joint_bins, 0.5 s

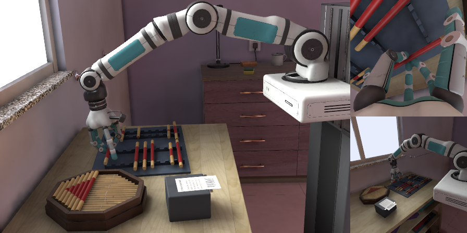R joints 7 66 56 0 65 -2, 730 -80 56, -12 1 -99, 99 -8 -12, 11, tips 0 -13 147, 100 -33 139, 8 11 146, -7 11 147, -103 -33 137. Torso joints 713. Base. Camera 649 1249 588, -11 -94 -31, -99 13 -4

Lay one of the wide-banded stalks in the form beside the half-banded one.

123 106 157 128 105 135 0 128 128 128 125 129 130 128 128 128 128 127 128 132 129 131 128 128 128 128
